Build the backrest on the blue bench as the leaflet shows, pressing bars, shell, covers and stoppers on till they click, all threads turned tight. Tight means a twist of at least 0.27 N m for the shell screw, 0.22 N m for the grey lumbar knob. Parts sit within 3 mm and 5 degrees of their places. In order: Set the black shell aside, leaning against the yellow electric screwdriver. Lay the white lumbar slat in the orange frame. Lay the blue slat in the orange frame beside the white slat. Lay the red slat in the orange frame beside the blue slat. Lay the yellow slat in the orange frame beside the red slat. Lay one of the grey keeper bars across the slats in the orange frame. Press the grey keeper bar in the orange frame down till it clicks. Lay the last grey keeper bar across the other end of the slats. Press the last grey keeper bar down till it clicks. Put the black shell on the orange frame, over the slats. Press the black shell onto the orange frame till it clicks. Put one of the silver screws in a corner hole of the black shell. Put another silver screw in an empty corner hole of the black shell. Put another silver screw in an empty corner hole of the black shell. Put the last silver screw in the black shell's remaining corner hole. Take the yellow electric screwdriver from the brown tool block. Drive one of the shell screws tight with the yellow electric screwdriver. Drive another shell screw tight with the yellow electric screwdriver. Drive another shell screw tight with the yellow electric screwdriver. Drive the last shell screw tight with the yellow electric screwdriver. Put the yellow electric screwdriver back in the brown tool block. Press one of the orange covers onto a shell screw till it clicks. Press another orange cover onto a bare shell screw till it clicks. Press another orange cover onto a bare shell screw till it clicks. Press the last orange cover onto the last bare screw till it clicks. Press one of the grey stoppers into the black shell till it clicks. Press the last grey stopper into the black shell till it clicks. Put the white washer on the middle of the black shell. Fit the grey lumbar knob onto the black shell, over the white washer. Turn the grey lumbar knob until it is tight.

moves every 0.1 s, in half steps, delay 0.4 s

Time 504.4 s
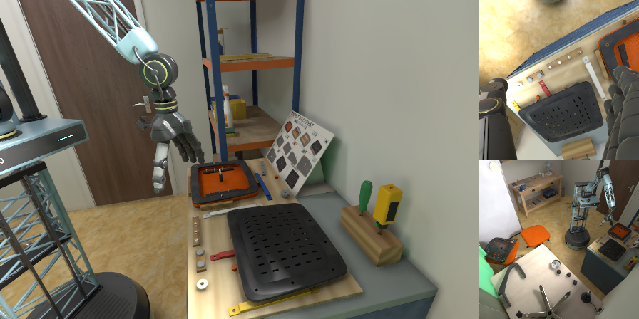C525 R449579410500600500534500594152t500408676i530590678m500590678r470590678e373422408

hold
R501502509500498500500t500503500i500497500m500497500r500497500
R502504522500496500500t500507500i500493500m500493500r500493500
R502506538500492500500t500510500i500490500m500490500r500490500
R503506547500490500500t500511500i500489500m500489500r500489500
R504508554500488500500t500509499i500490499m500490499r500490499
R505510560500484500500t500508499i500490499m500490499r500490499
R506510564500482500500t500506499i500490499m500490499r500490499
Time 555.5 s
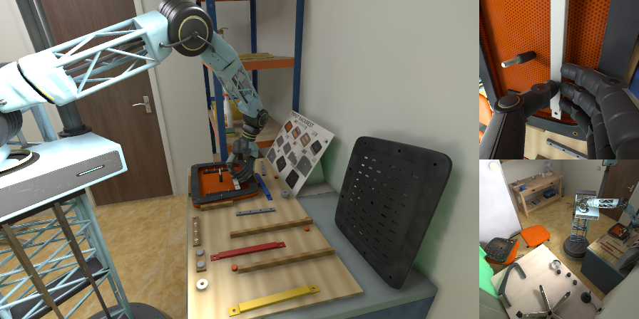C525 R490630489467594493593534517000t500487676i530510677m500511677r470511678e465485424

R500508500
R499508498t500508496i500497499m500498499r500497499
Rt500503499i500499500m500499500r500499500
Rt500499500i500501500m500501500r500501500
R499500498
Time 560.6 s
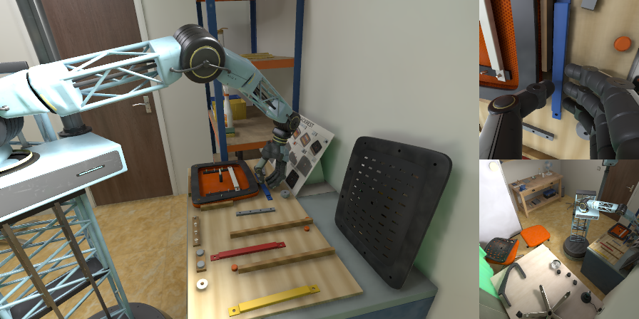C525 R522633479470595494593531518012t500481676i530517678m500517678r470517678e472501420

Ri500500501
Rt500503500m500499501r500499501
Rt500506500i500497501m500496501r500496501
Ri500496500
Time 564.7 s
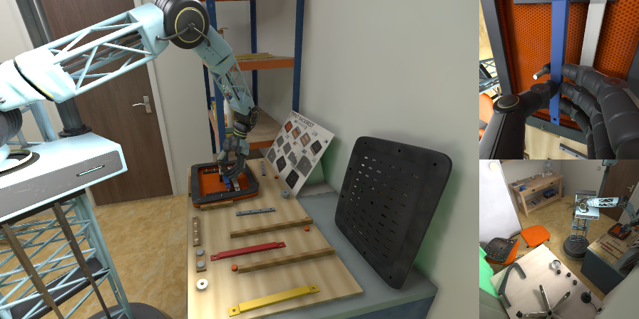C525 R480627490464593493591536518000t500487676i530511677m500511678r470510677e463480425

R500506500
R500506500
R500506500
R500508500
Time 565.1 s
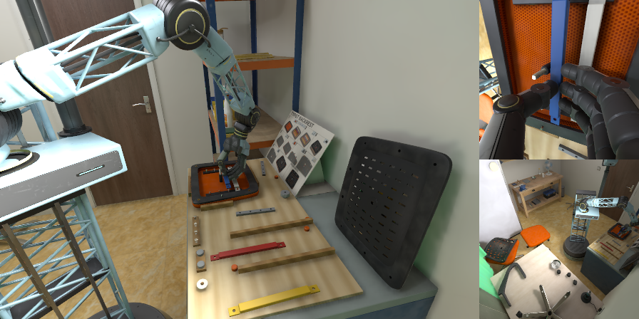C525 R480628491464593493591537518000t500487676i530511677m500511678r470510677e464481425

R499508498
hold
R500502500
hold
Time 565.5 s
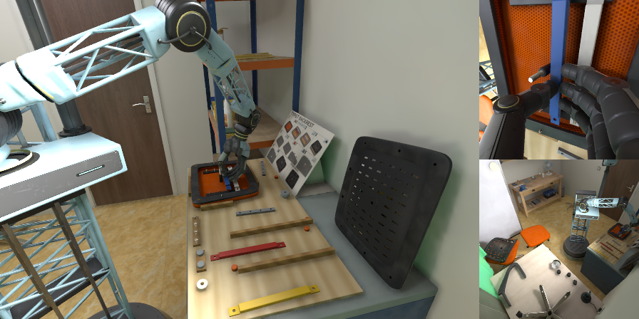C525 R480629491464593494591537518000t500487676i530511677m500511678r470510677e464482425

R500500500t500511495i500497499r500497499
hold
hold
R500502500
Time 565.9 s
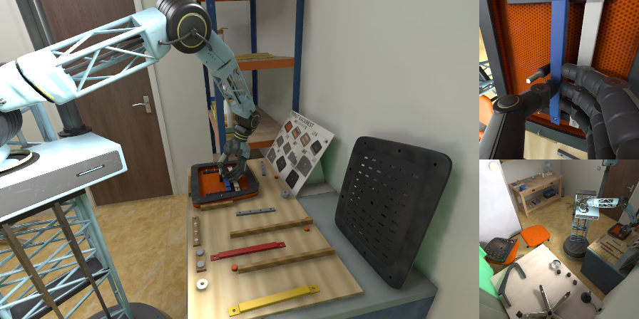C525 R480630491464593494591537518000t500487676i530511677m500510678r470510677e464483425

R500504500t500506498i500499500m500498499r500498500
Rt500499500i500500501m500499500r500499500
Ri500501500m500501500r500501500
Rt500499500
Rt500499500i500502500m500502500r500502500
Rt500498500i500502500r500502500
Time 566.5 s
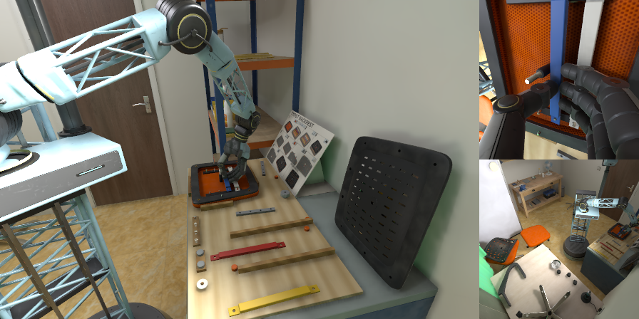C525 R480631491464593494591537518001t500487676i530511677m500511678r470511678e465483425

Rt500496500i500504500m500504500r500505500
Ri500503500m500504500r500505500
Ri500502500m500504500r500505500
Rm500504500
R497500499r500504501
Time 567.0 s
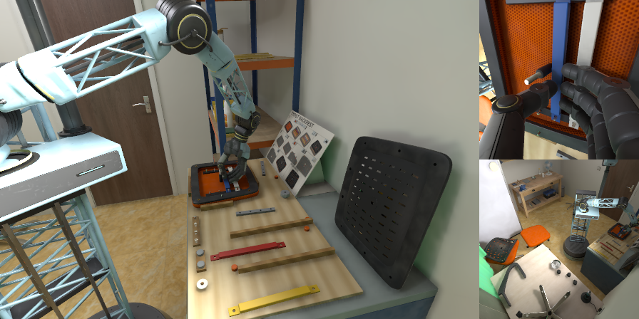C525 R480631491464593494591537518003t500485676i530512677m500512678r470512678e465483425

Rr500504501
R497500499m500503501r500504501
R497498499
R496498498r500503501
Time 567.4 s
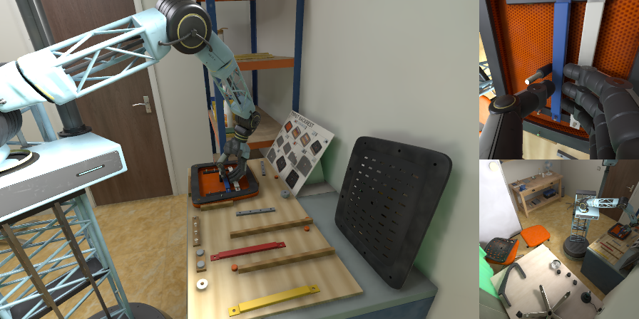C525 R480631491464593494591537518010t500482676i530515677m500515677r470515677e465483425

Rm500502501
Rm500499500
R500500500r500501501
hold
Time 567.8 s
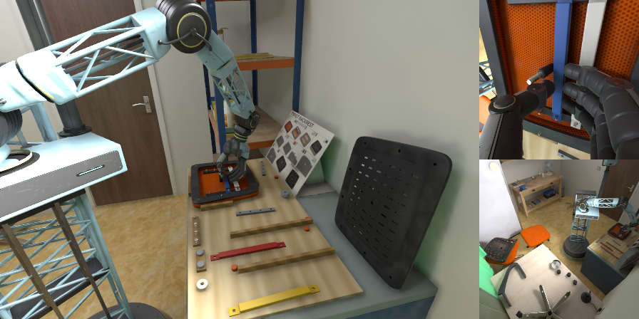C525 R479630491464593494591537518012t500482676i530515677m500517678r470517677e464483425

R499496498500498500500i500499500m500498500r500500501
R502478487502496499500m500499500r500500501
R504460472503490498500r500499500
R509464441504480495500i500501500m500501500
R512482414506470494500
R515496400506464494500i500502501
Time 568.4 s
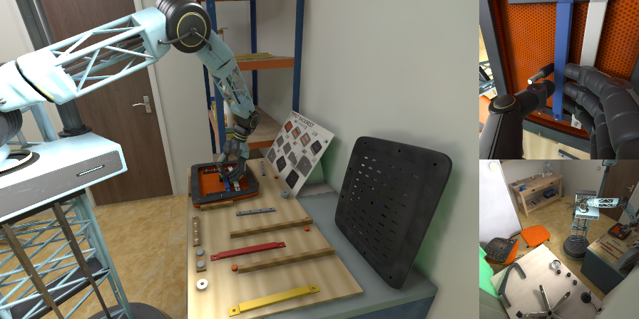C525 R479630491464593494591537518011t500482676i530515677m500516678r470518678e464482425

R516498398506458494500
R514500399505454492500
R513500401503452493500
R514500403503452493500
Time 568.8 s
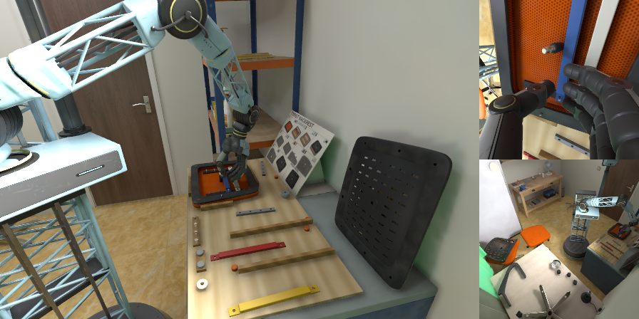C525 R480624480468594492589533531011t500482676i530515677m500516678r470517678e464474418

R514500403501450495500e499472452
R513500404501450495500e498474454
R513502404499448494500e496474458
R514500403497448495500e493474465
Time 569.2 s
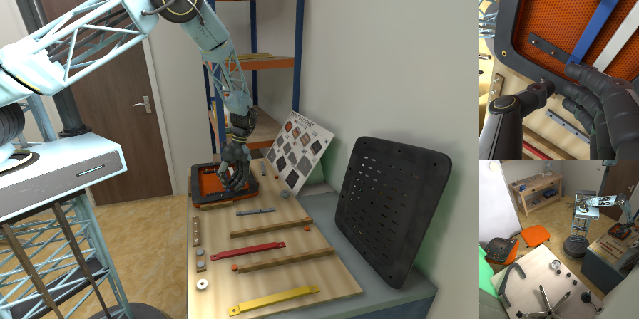C525 R483624462475596488579527555012t500482676i530516678m500516678r470517678e464467407

R513500404496450498500
R514500403496450498500
R513502401496450498500
R513502401495452499500
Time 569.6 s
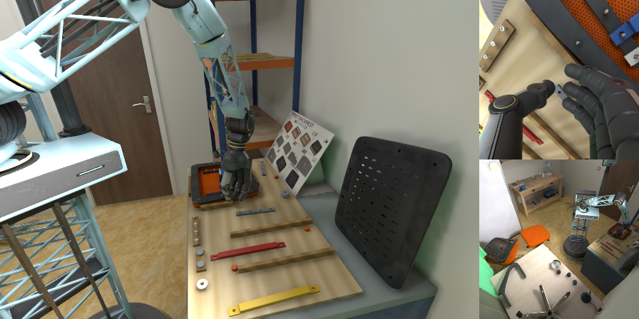C525 R486625442483597483556523579012t500482676i530516678m500516678r470517678e464461397

R515500400492456498500
R514500403492460498500
R513500408493466500500
R512500418494472501500
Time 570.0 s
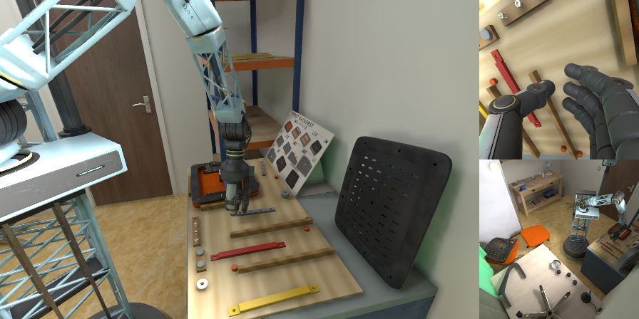C525 R489625420494597477520524595012t500482676i530516678m500516678r470517678e462456389

R510502434496480500500
R505500462497488499500
R501500486
hold
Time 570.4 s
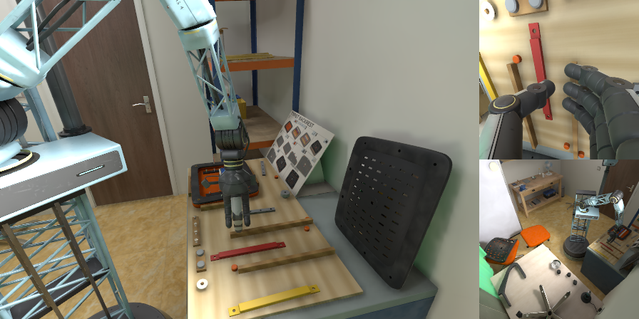C525 R491625400502596472493528596012t500482676i530516678m500516678r470517678e460453383

hold
hold
R497516499
R497532499
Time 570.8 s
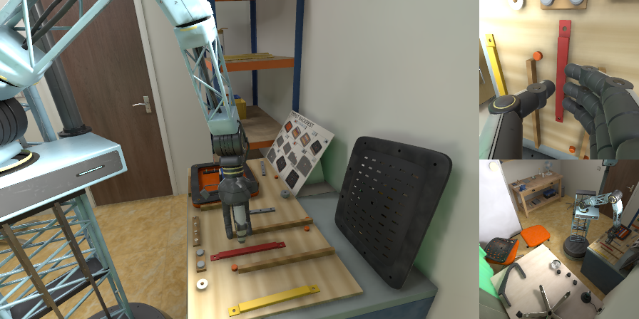C525 R493625391505595471483530594012t500482676i530516678m500516678r470517678e460452380

R497542499497498499500
R499538498
R497528499
R499518498
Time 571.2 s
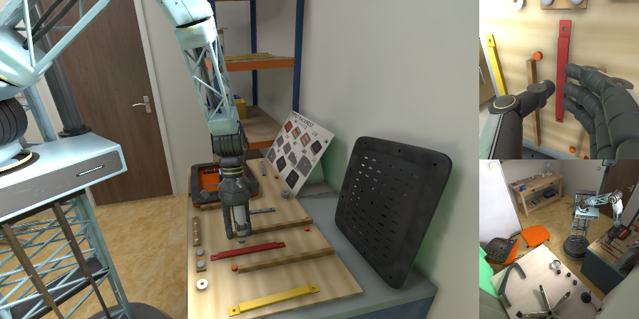C525 R492626391505595470483530594012t500482676i530516678m500516678r470517678e460452381

R499514498
R500512500
R500508500
Ri500501500
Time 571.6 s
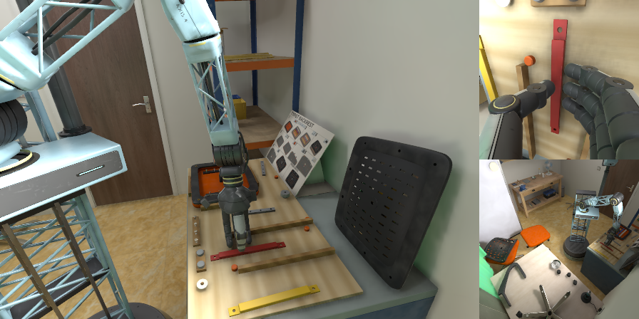C525 R492634391505595469482531593012t500482676i530516678m500516678r470517678e464458385

Rt500502500i500499501m500500501r500499501
Rt500506500i500496501m500496501r500496501
hold
Rt500506500i500495500m500495500r500495500
